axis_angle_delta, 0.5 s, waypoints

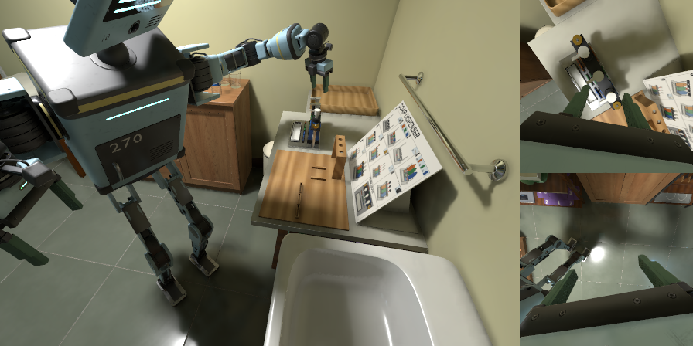R 363 -273 297, 10 12 -99, 75 -66 0, 110. L 277 715 262, 6 25 -97, 98 -18 1, 59. Base. Camera 823 -210 657, -54 54 -64, 72 70 -1

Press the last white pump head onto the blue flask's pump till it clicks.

right position: 0.0 0.0 -0.1; rotation: -0.14 0.99 -0.01 0.1
left position: -0.7 1.4 0.9; rotation: -0.98 0.18 -0.02 14.6
base: 0.0 0.0 0.0
